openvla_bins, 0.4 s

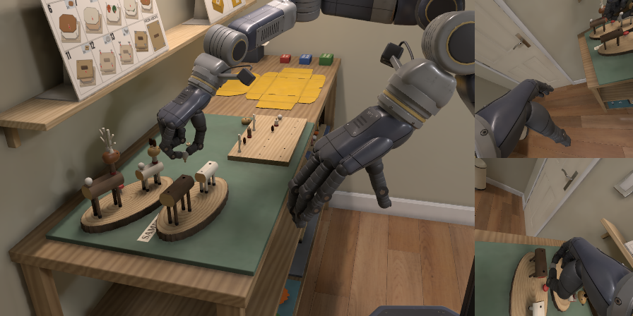R -107 -1 919, -2 91 41, -79 24 -57, 2, tips 18 34 106, 19 58 108, 6 44 66, -10 41 59, -21 41 53. L 134 60 605, 4 89 46, 99 -9 9, 96, tips 15 12 123, 21 -106 124, 4 -106 125, -13 -107 122, -28 -104 102. Base. Camera 565, -3 -89 -45

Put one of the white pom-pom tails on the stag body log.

107 159 101 128 128 128 0 128 128 128 128 128 128 128 128 128 128 128 128 128 128 128 128 128 128 128 128 128 255 128 128 128 128 128 128 128 128 128 128 128 128 128 128 128 128 128 128
